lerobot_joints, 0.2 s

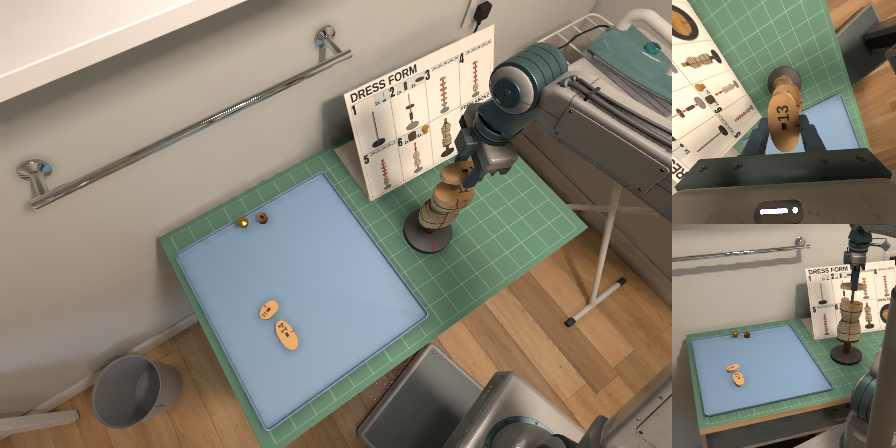R joints 76 34 66 84 -30 82 -62, 492 -287 308, 1 1 -100, -79 61 0, 41. Torso joints 507. Camera 432 135 893, 26 -29 -92, -74 -68 1
{"j1.pos": 76.3, "j2.pos": 33.5, "j3.pos": 65.8, "j4.pos": 83.7, "j5.pos": -29.9, "j6.pos": 81.7, "j7.pos": -62.4, "grip.pos": 37, "t1.pos": 506.7}

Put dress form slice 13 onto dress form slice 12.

{"j1.pos": 76.4, "j2.pos": 33.8, "j3.pos": 65.5, "j4.pos": 84.7, "j5.pos": -30.1, "j6.pos": 80.6, "j7.pos": -62.2, "grip.pos": 1, "t1.pos": 506.6}
